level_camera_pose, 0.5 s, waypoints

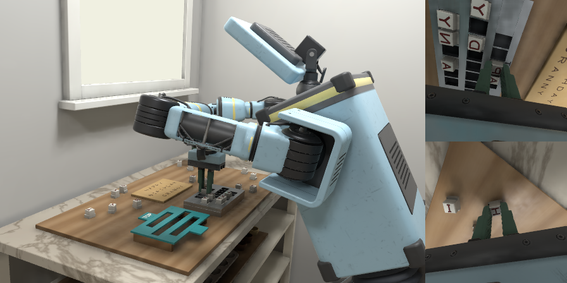R -41 433 1583, 1 100 0, 93 -1 37, 17. L -2 417 1197, 0 100 1, -91 0 42, 17. Base. Camera 471, 1 21 98, 100 -5 0
R490608646501600500593499537017 L500604549500600501409500542017 B500500500

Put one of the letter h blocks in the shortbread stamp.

R490608646501600501593499537012 L500605549500600501409500542032
